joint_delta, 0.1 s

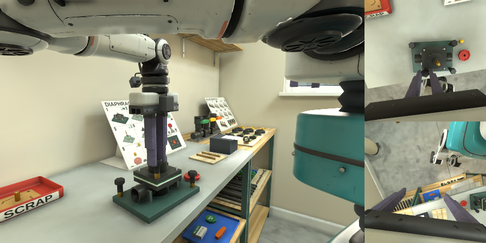R joints 133 65 -98 121 -58 107 -121, 322 -280 1149, 0 0 -100, 0 100 0, 128. L joints 84 64 -84 122 88 -92 -98, 380 269 951, 0 0 -100, 42 -91 0, 24. Torso joints 389. Base. Camera -71 461 1113, 85 -51 -13, -51 -86 0

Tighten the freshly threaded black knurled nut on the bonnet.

R500500500500500500501500 L500503500503500500495510 B500500500
